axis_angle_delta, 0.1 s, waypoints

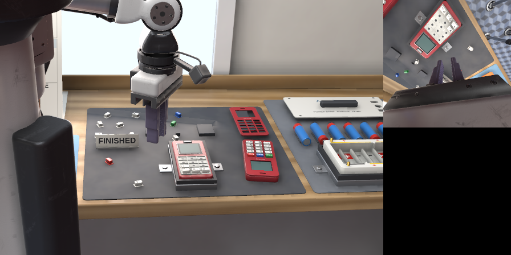R 668 22 69, 0 0 -100, -100 -6 0, 20. Base. Camera -142 -391 554, 82 35 -46, 42 -91 5

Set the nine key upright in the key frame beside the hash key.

position: 2.1 8.3 -0.4; rotation: 0.00 0.00 -1.00 37.0
base: 0.0 0.0 0.0
